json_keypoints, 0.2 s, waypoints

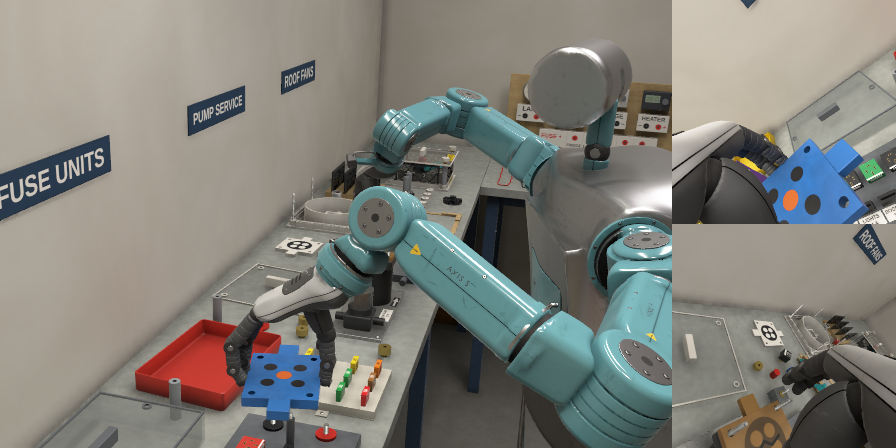R 428 -360 207, 0 0 -100, 26 -96 0, 96, tips 15 -12 123, 24 105 124, 6 106 125. L 535 373 249, 1 0 -100, -100 0 -1, 78, tips 15 -2 124, 24 -95 126, 7 -96 125. Base. Camera 477 1170 699, 1 -95 -32, -100 -2 4
{"right": {"points": [428.0, -360.3, 326.7, 412.3, -304.3, 206.8, 442.8, -416.2, 206.6], "thumb": [15.1, -12.0, 123.1], "index": [24.0, 105.4, 124.3], "middle": [6.2, 106.3, 125.3]}, "left": {"points": [534.4, 372.6, 369.2, 485.8, 373.2, 249.0, 584.3, 372.8, 249.5], "thumb": [14.9, -2.0, 124.5], "index": [23.6, -95.4, 125.7], "middle": [6.5, -95.6, 125.3]}, "base": [0.0, 0.0, 0.000]}

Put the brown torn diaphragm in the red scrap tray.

{"right": {"points": [426.5, -361.2, 329.2, 406.2, -306.8, 209.3, 446.0, -415.7, 209.2], "index": [24.1, 105.5, 124.3], "middle": [6.1, 106.3, 125.3]}, "left": {"points": [534.4, 372.4, 369.6, 493.2, 373.0, 249.4, 576.8, 372.6, 249.8], "thumb": [15.9, -23.5, 124.1], "index": [22.9, -85.0, 126.7], "middle": [6.4, -85.2, 125.2]}, "base": [0.2, 0.0, 0.000]}
